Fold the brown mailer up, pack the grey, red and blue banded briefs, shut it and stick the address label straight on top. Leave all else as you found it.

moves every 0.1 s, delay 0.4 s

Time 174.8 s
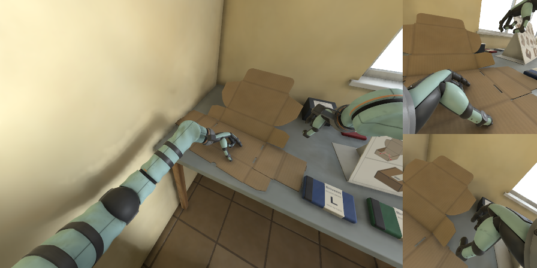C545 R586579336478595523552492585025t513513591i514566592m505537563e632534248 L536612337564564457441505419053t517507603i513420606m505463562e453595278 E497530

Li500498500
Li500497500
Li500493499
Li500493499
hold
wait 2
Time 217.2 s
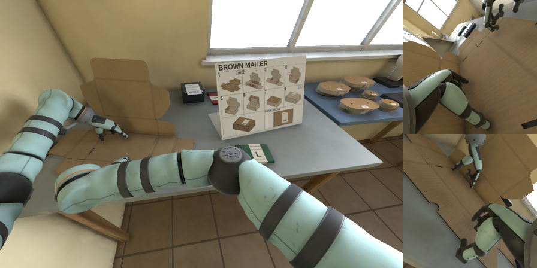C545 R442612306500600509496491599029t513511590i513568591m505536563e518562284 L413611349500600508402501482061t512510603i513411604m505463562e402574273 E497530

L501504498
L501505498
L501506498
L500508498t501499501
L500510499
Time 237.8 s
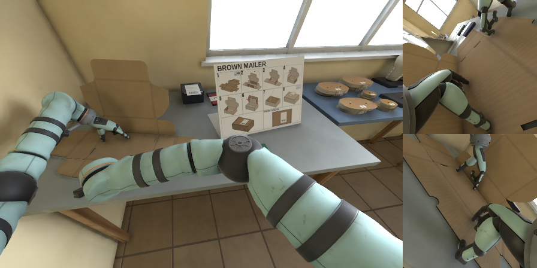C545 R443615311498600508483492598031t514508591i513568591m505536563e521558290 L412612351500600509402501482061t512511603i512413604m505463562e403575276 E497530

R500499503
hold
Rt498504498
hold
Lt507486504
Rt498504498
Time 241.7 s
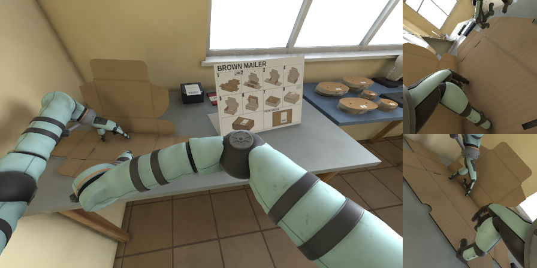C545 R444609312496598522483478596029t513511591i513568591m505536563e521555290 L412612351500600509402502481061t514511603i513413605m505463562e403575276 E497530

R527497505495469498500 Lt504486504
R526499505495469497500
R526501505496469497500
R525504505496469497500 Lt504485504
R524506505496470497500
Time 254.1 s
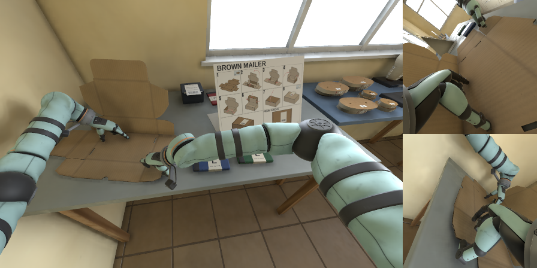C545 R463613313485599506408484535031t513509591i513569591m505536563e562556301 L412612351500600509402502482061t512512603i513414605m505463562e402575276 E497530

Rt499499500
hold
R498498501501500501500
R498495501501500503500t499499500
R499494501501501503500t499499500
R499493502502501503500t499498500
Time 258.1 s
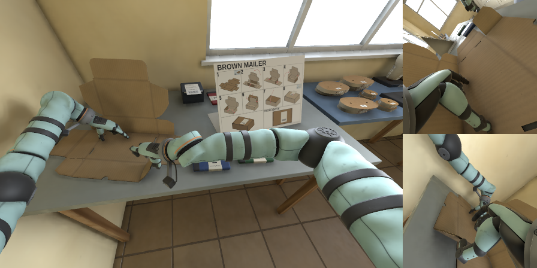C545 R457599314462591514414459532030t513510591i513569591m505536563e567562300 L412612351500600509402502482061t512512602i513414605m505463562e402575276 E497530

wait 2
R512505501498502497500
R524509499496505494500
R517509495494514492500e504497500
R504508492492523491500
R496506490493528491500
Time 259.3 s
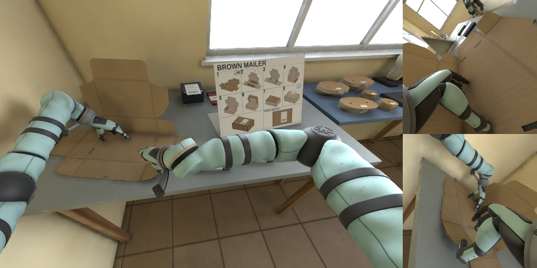C545 R463602310479597513425475561030t513510591i513569591m505536563e563561300 L412612351500600509402502482061t512512602i513414605m505463562e402575276 E497530

R486512502500532499500e454503487 Lt504494501
R486511503500530499500 Li502512503
R491506502501518499500
Lt504493501
R499501501500501500500
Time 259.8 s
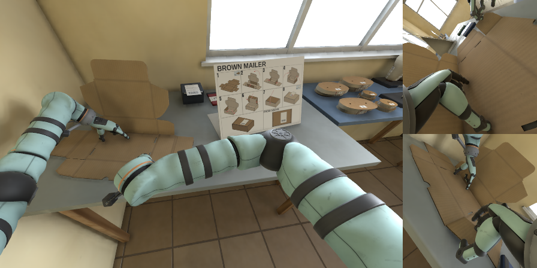C545 R459608308495599512470487595030t513510591i513569591m505536563e541562298 L412612351500600509402502482061t513512602i513414604m505463562e403575276 E497530

hold
R499500500 Lt504493502
hold
hold
Lt505492502
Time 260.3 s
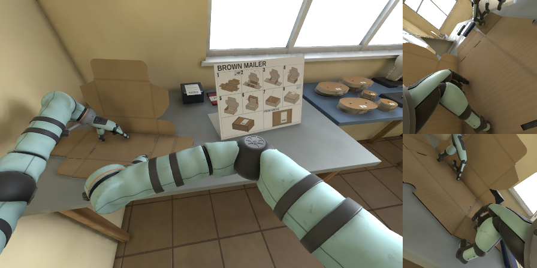C545 R456611308499599514498486599030t513510591i513569591m505536563e529562293 L412612351500600509402501482061t512512601i513413605m505463562e403575276 E497530

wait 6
R499504502
R500508502 Li503512502
R500510502500500499500
R499509503 Lt504491502
R499505502
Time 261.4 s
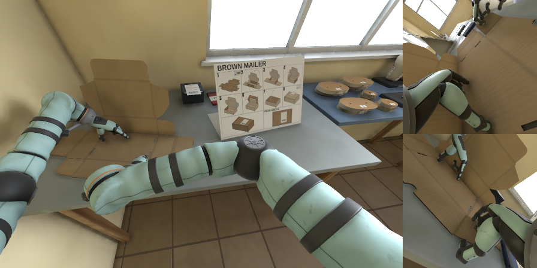C545 R456610308499599514498486599030t513510591i513569591m505536563e529562293 L412612351500600509402501482061t512512602i513414605m505463562e403575276 E497530

hold
hold
hold
hold
R500500501i499499500
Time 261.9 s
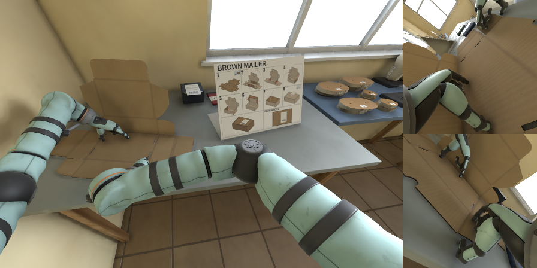C545 R456614309500599514498486599030t513510591i513569591m505536563e529564292 L412612351500600509402501482061t512512602i513413604m505463562e403575276 E497530

R501500502
Ri500499500
hold
R499501501
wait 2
R499500502
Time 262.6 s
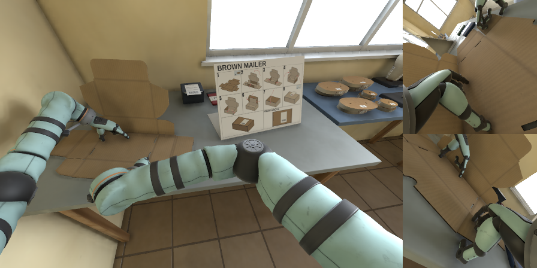C545 R456614309500599514498486599030t513510591i513568591m505536563e529564293 L412612351500600509402501482061t512512602i513413604m505463562e403575276 E497530

R499500504
R499501505
R500501505i500501500
R500501505500500501500
R499501505
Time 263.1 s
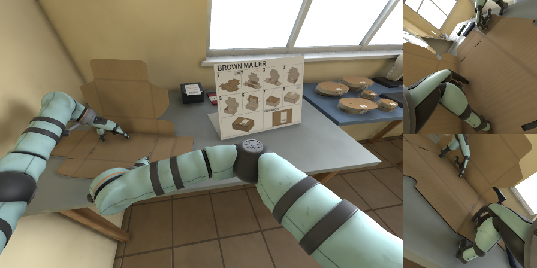C545 R456614309500599514498486599029t513510591i513568591m505536563e529564293 L412612351500600509402501482061t512512602i513413604m505463562e403575276 E497530

Li503513503
hold
Rt501501500
Lt505492502
Rt501502500
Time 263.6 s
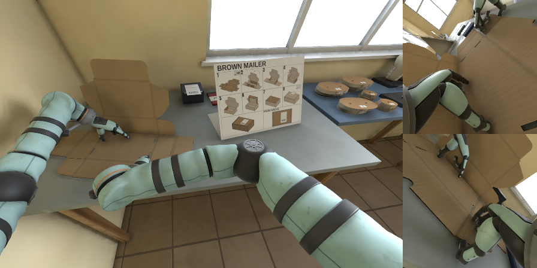C545 R456615311499599514498486599031t513509591i513569591m505536563e530565293 L412612351500600509402501482061t512512602i513414604m505463562e403575276 E497530

hold
R500501504
R500499504501501499500
R499497504502501499500t500503499
R499496504502500500500
R500497503502500500500
R500498503
Rt500503499
Li504512503
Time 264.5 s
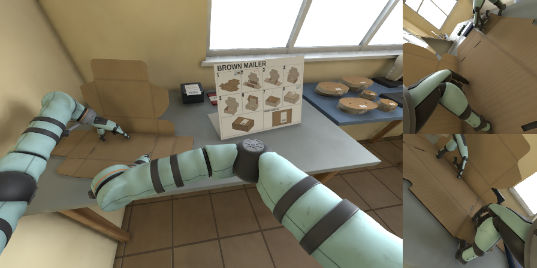C545 R456614311500599515498485599031t513509591i513569591m505536563e529564293 L412612351500600509402501482061t512512602i513414604m505463562e403575276 E497530

Rt500503499
Lt504493501
R499498503502500500500
R499495504504500500500
R500496504
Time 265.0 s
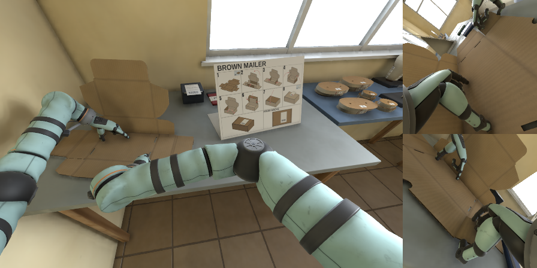C545 R456613311500599517498483599030t513510591i513569591m505536563e529564293 L412612351500600509402501482061t512512602i512414604m505463562e403575276 E497530

R500499503
hold
Rt499503498 Li505513503
hold
Rt499502499
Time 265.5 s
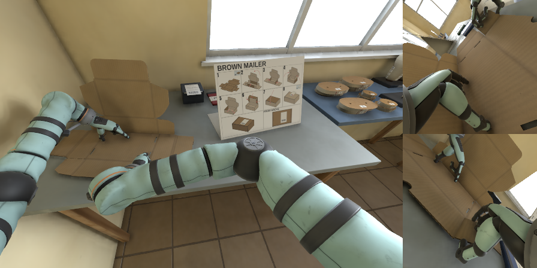C545 R456611312499598521498479598030t513510591i513569591m505536563e529563293 L412612351499600509402501482061t512512602i512413604m505463562e403575276 E497530

R500497504502501500500
R500494504505501500500
R499494504504500500500
Lt504493501
R500499503t500501499
hold
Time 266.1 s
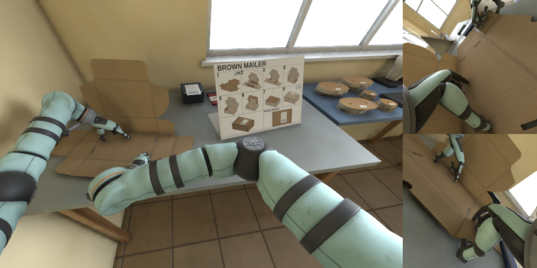C545 R456611312499598522498478598029t513511590i513569591m505536563e529563293 L412612351499600509402501481061t512512602i513413604m505463562e403575276 E497530

hold
hold
R500495504504500500500
R500491504507500500500 Lt504493502
R499493504505500500500
R499497503 Lt504492502
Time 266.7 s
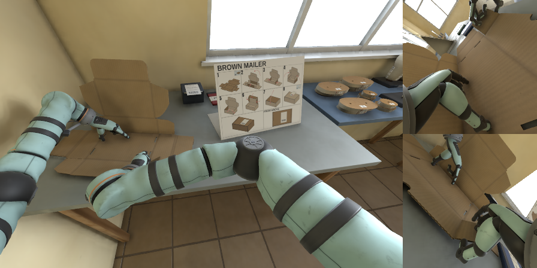C545 R456609312499597525498475597029t513511591i513569591m505536563e529562293 L412612351499600509402501481061t513512602i513413604m505463562e403575276 E497530

Rt500501499
hold
hold
R500495504504501500500
R500490506507501500500
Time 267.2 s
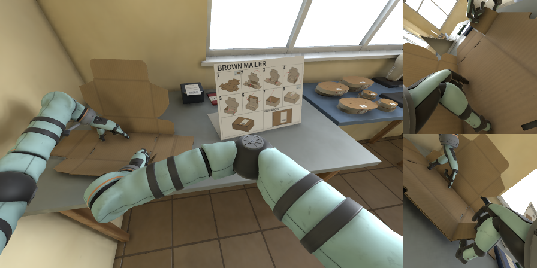C545 R456607313499595532498468595030t513510591i513569591m505536563e528561293 L412612351500600509402501481061t513512602i513414604m505463562e403575276 E497530

R500493505505500500500
R499497503m500500499
hold
hold
hold
R500495505503500500500
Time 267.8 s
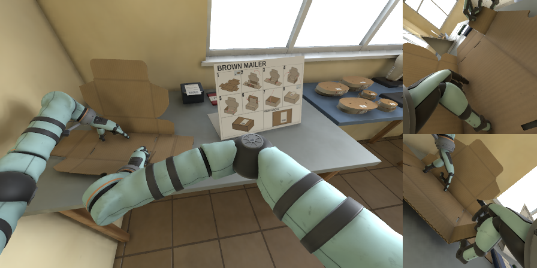C545 R456604314499592538499462592030t512510591i513569591m505537563e528560293 L412612351500600509402501481061t513512602i513413604m505463562e403575276 E497530

R500491507506500500500 Li505513503
R499493505
R499497503501501500500t501500500
hold
hold
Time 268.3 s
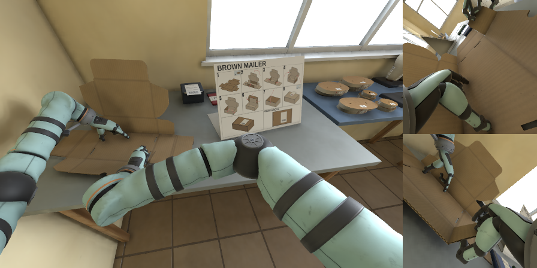C545 R456603314499592540498460592030t512510591i513569591m505537562e528560293 L412612351500600509402501481061t513512602i513413604m505463562e403575276 E497530

Rt502501499m500500501
hold
R499497505
R499494508
Rt502502499
R499498504
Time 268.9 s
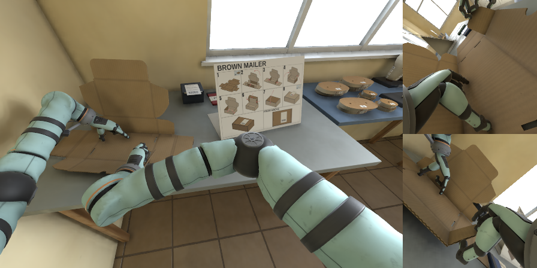C545 R456602315499590544499456590031t512509591i513569591m505536562e528559293 L412612351500600509402501481061t513512602i513413604m505463562e403575276 E497530

hold
Rm500500499
hold
Rt503502499
R497502501500499500500t501502500i500499500
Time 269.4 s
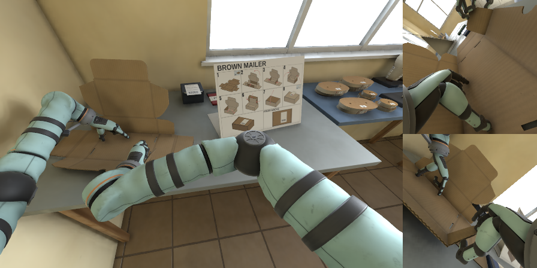C545 R456600317499590544499456590030t512510591i513569591m505537563e528558293 L412612351500600509402501481061t513512602i513413604m505463562e403575276 E497530

R495505500498496500500t501505500i501495500m500500499
R492507500497494500500t501508499i501492499m500500497
R490506501497494500500t502501500i500499500m500500501
R489504502498495500500t504501500e496496499
R488502502498495500500t506500500m500499503
